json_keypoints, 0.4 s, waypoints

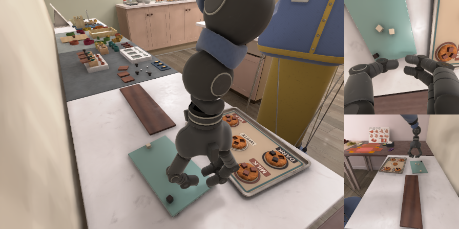R 925 5 834, -1 1 -100, -83 56 1, 12, tips 0 -18 159, 15 17 160, -15 16 160. Camera 1164 145 1219, -60 -55 -58, -66 75 -5
{"arm": {"points": [926.1, 4.3, 953.8, 938.7, -4.1, 833.7, 912.0, 13.9, 833.9], "thumb": [0.0, -18.4, 158.8], "index": [15.2, 16.7, 159.9], "middle": [-15.2, 15.8, 159.6]}}

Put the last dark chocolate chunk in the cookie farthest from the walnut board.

{"arm": {"points": [978.6, -24.0, 948.7, 994.1, -28.5, 828.7, 963.1, -19.0, 828.7], "index": [15.2, 16.9, 159.8], "middle": [-15.2, 15.3, 159.5]}}
